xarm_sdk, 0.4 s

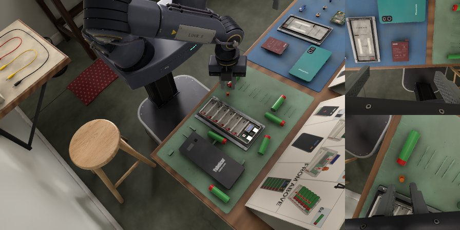R 417 6 59, 0 0 -100, 78 63 0, 24. L 410 280 235, 0 0 -100, 0 -100 0, 110. Base. Camera 780 -364 742, -51 20 -84, 63 75 -20
right.set_servo_cartesian([417.2, 6.4, 59.3, 179.8, 0.2, 128.7])
right.set_gripper_position(184)
left.set_servo_cartesian([410.3, 279.8, 234.6, 180.0, 0.1, 0.0])
left.set_gripper_position(850)
base.move(0.0, 0.0, 0.0)

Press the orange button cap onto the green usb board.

right.set_servo_cartesian([415.5, 7.0, 56.4, 179.9, 0.2, 127.4])
left.set_servo_cartesian([410.6, 279.5, 234.7, 180.0, 0.1, 0.0])
base.move(0.1, 0.1, 0.0)
